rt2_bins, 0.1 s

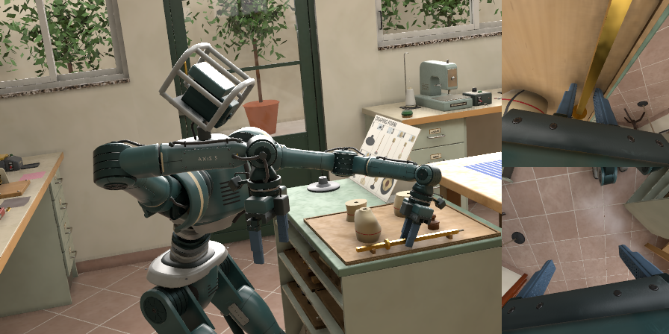R 392 -344 249, 0 0 -100, 0 100 0, 110. L 513 286 26, -29 -24 -93, 64 -77 0, 30. Base. Camera 952 -1380 714, -48 85 -24, 88 47 -11

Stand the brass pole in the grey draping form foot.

0 128 128 128 128 128 128 0 128 128 128 128 128 129 255 128 128 128
